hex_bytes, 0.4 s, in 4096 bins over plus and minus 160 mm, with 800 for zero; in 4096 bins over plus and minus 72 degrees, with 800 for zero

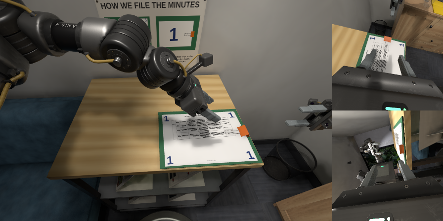R 438 383 314, -100 0 -6, 0 100 0, 60. L 136 321 295, 74 67 4, 6 0 -100, 62. Base. Head 2 48. Camera 467, 0 74 67, 100 0 0

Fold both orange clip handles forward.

done
